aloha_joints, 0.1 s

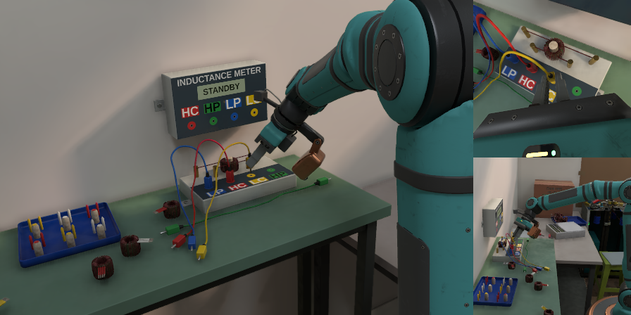R joints 33 4 106 41 56 99, 706 -276 78, 55 28 -79, 46 -89 0, 13. Camera -65 363 488, 74 -56 -37, -63 -78 -6
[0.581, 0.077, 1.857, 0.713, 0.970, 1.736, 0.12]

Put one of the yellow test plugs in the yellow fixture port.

[0.580, 0.077, 1.868, 0.715, 0.956, 1.737, 0.00]
